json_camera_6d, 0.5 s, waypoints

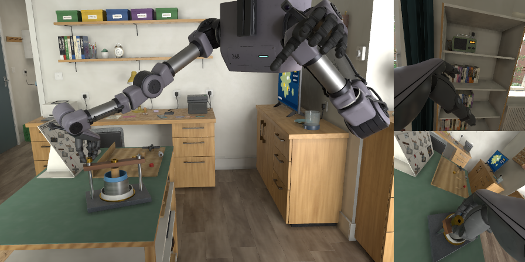R -432 108 1313, 2 97 24, 37 -23 90, 21, tips 15 30 124, 22 65 125, 5 67 125, -12 43 56, -28 40 51. L 161 -135 567, -65 70 -30, -23 20 95, 96, tips 15 12 123, 26 -105 124, 5 -106 125, -16 -106 122, -40 -102 103. Base. Camera 607, -2 -97 -24
{"right": {"position": [-0.432, 0.108, 1.313], "rotation": [-0.930, -0.070, 0.360, 0.367, -0.234, 0.900], "gripper": 0.021, "thumb": [0.015, 0.030, 0.124], "index": [0.022, 0.065, 0.125], "middle": [0.005, 0.067, 0.125], "ring": [-0.012, 0.043, 0.056], "little": [-0.028, 0.040, 0.051]}, "left": {"position": [0.161, -0.135, 0.567], "rotation": [-0.727, -0.686, -0.026, -0.227, 0.204, 0.952], "gripper": 0.096, "thumb": [0.015, 0.012, 0.123], "index": [0.026, -0.105, 0.124], "middle": [0.005, -0.106, 0.125], "ring": [-0.016, -0.106, 0.122], "little": [-0.040, -0.102, 0.103]}, "base": [0.000, 0.000, 0.000]}

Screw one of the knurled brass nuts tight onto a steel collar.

{"right": {"position": [-0.432, 0.107, 1.313], "rotation": [-0.939, -0.063, 0.338, 0.343, -0.236, 0.909], "gripper": 0.022, "thumb": [0.014, 0.030, 0.124], "index": [0.022, 0.067, 0.125], "middle": [0.005, 0.068, 0.125], "ring": [-0.012, 0.043, 0.056], "little": [-0.028, 0.040, 0.051]}, "left": {"position": [0.161, -0.136, 0.567], "rotation": [-0.727, -0.686, -0.027, -0.226, 0.203, 0.953], "gripper": 0.096, "thumb": [0.015, 0.012, 0.123], "index": [0.026, -0.105, 0.124], "middle": [0.005, -0.106, 0.125], "ring": [-0.016, -0.106, 0.122], "little": [-0.040, -0.102, 0.103]}, "base": [0.000, 0.000, 0.000]}
